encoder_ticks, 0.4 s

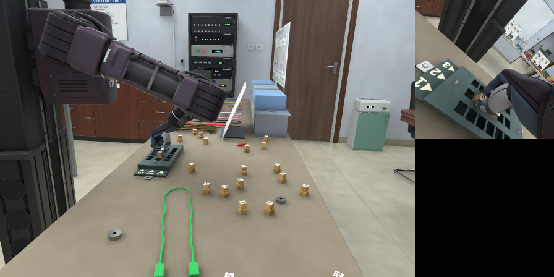R joints 67 5 -101 100 104 -70 -76, 235 110 37, -5 0 -100, -97 26 5, 4, tips 13 27 104, 13 49 106, 6 37 57, -8 34 51, -18 34 46. Torso joints 673. Base. Camera 280 -824 359, 12 95 -28, 99 -12 1
2807,2102,904,3181,3229,1251,1185,4,13,27,104,13,49,106,6,37,57,-8,34,51,-18,34,46,673,0,0,2048

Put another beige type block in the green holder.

2807,2103,903,3180,3228,1251,1183,0,13,32,103,14,43,104,6,37,58,-8,34,51,-17,34,46,673,0,0,2048
